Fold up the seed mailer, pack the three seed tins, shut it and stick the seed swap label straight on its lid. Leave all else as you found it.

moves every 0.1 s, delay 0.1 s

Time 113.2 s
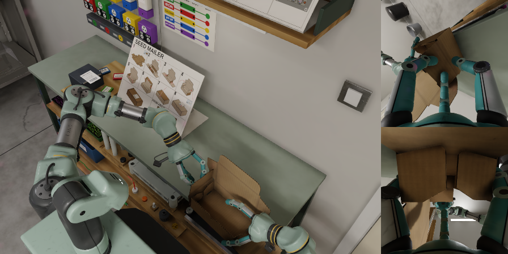C546 R534761397434543561425455451136t500427647i578547641m445532648e574722292 L502752427547573451449568553033t500525647i522488646m478488647e407687458

Rt500516502i483489508m515491501 L517500480506500505500
Rt500525502i474483509m524486499 L516503482509500508500t500504500i505496501m497498500
Rt500523502i479485508m517490499 L514506484512500512500i505495501
Rt500518502i488487506m504498500 L511508487514500514500t500506500i508493501m495497500
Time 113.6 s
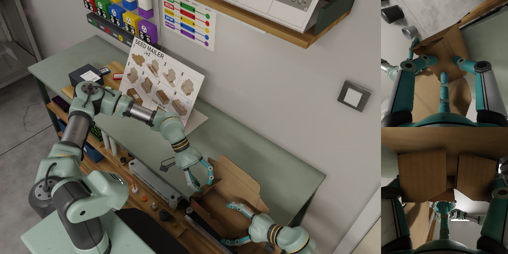C546 R534762397434544561425455451116t500429647i571547643m463521648e574722292 L506753422543579456446562557038t500528647i523487646m477486647e414684458

Rt500512501i497490504m490506501 L507509490515500514500t500506500i510493501m494497500
Rt500509501i499492503m484509501 L504508493513500512500i509493501
Rt500506501i499494503m485509500 L501505496509499508500i507494501
Rt500504500i498496502m488507499
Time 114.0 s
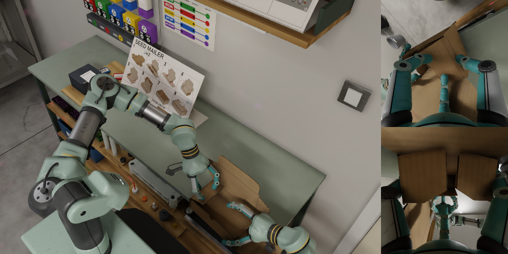C546 R534761397434543561425455451128t500429647i577547641m453527649e574722292 L509756420529590469438543566053t500534647i532480647m472484646e429673455

Rt500503500i498496502m492505499 Li503499500m498499500
Rt500502500i498497502m494504499 Li501500500m498499500
hold
Rt500506501i492495504m503498500 Lt500497499i500502499m502502499
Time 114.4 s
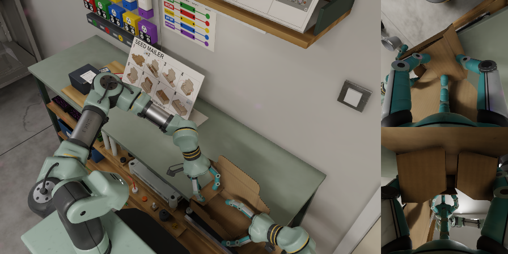C546 R534761397434543561426455451137t500428646i579547641m444533648e574722292 L509756420529591471437541566055t500534647i533479647m470483646e430673455

Rt500511502i486492507m511494501 Lt500494498i494505498m507505498
Rt500505501i494496503m505497500 Lt500494498i493506498m508505498
Rt500499500i502501499m496502500
Rt500497500i504501498m491505500 L500500499i495503500
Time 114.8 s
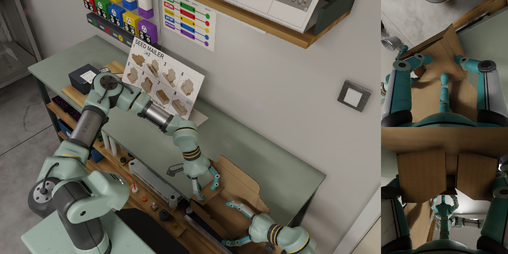C546 R534761397434543561425455451130t500428647i577546641m451529648e574722292 L509756420528591471437541566044t500530645i528483645m476487645e430673455

Rt500496500i505502497m492505500 Lt500497500i495503500m503501500
Rt500496500i504502497m494504500 Lt500499500i498502500m500499500
Lt500501501i500500501m497498501
Lt500503501i502499501m496498501
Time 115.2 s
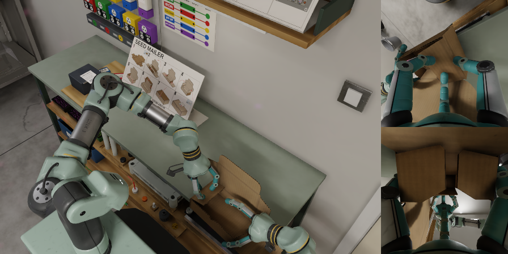C546 R534761397434543561425455451142t500422646i583549638m440535648e574722292 L509756420528591471437541566039t500528645i525485645m478487645e430673455

Ri500500501 Lt500503501m496498501
Ri497498502 L500501500502501501500t500504501i503499501m497498501
Ri495497504 L501502501504501503500t500505501i504498501m496498501
L501505501507501506500t500505501i505497501m494497501
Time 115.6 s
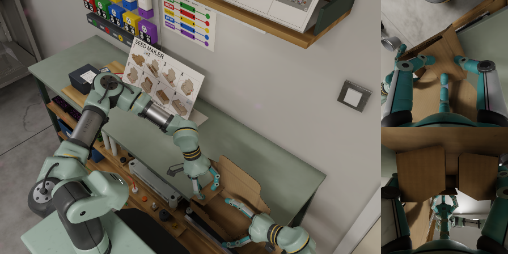C546 R534761397434543561425455451142t500422646i582548639m440535648e574722292 L509757420527592472437539567044t500532646i526485645m475485645e431672454

Ri496497503 L502509499510501509500t500502500i503499501m496498501
Ri496497503 L501513499512501511500i502499501m497499501
Ri495497503 L500516499514500513500i502500501
Rt500501500 L499517500514500512500t500496501i497502501m503502501
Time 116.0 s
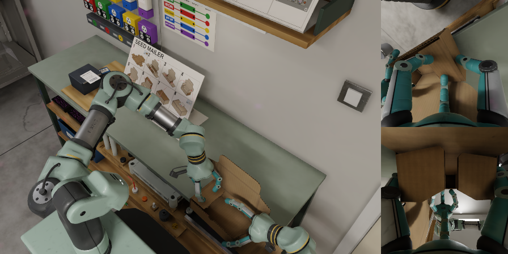C546 R534761397434543561425455451142t500422646i580547640m440535648e574722292 L509760420517597482434524571050t500534646i529483646m472483646e441669451

Ri496497503 L497516502513500512500
L496515503511500510500t500496500i496503500m504503500e529502487
Ri497498502 L494514505510500509500t500497500i496503500m504503500e522507491
L494512506508500507500t500499500i496503500m504503500e515511495
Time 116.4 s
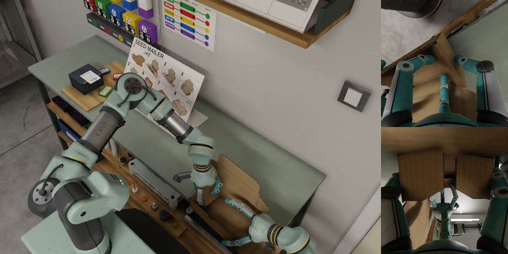C546 R534761397434543561425455451142t500423646i578546642m440535648e574722292 L509765421506600494432509573044t500530647i526484647m475484647e449667447

L494510508505500505500t500495498i494504498m506504498e509512498
Rt500497500i501500499m497501499 L495507507503500503500t500486495i485509493m515510493e502509501
Rt500496500i500499500m491505499 L496504505t500479491i477514487m523514487e501508501
Ri499499502m491505499 Lt500481492i480513488m521513487
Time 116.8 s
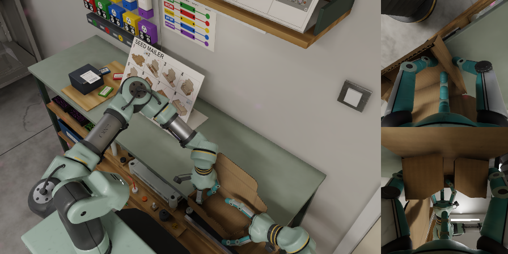C546 R534761397434543561425455451142t500420646i577545642m436537648e574722292 L507768424500600500432500573021t500523645i513489642m487489643e452670446

Ri499499501m495503499 Lt500483493i487511492m514512491
Rt500505500i494496504m502498499 Lt500482492i491511494m509511494
Ri499499500m503498499
Rt500505502i494496503m504498502
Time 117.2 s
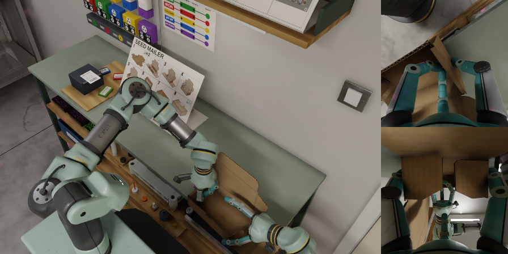C546 R534761397434543561425455451142t500423646i575544644m434538647e574722292 L507768424500600500432500573014t500522645i507490640m494490640e452670446

Rt500512504i482489507m515491505
Rt500521504i469482508m528484505
Rt500523504i468481507m529483503
Rt500523502i470480507m522487499
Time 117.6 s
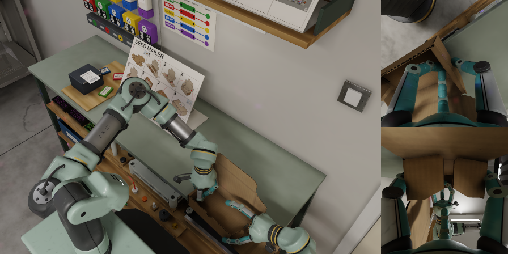C546 R534762396434544561425455451117t500428649i566542646m457525652e574722292 L507768424500600500432500573014t500523645i507491640m494491640e452670446

Rt500522501i475479506m509495498
Rt500515501i484482506m495503499
Rt500509501i492484505m485509500
Rt500506501i496486504m481511500
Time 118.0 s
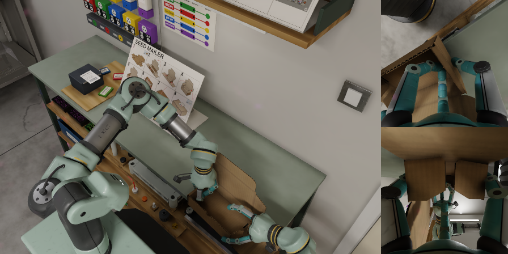C546 R534761397434544561425456451116t500428648i567544646m460523651e574722292 L507768424500600500432500573014t500523645i507491640m494491640e452670446

Rt500504501i498489503m483510499
Rt500503501i499492502m487507498 L499502499
Rt500502501i500494502m490505498 L499505499
Rt500502500i500496501m493504498 L499507499
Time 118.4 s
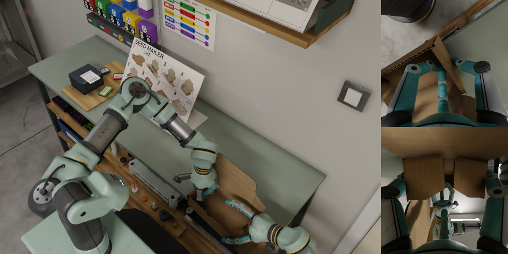C546 R534761397433543561426455451132t500426647i571542646m443533650e574722292 L507768424500600500432500573014t500523645i507491640m494491640e452670446

Rt500502500i499497501m495503498 L499509499
Ri498498501 L499510499
Rt500505502i494496503m502499501
Rt500509502i489493504m508496502
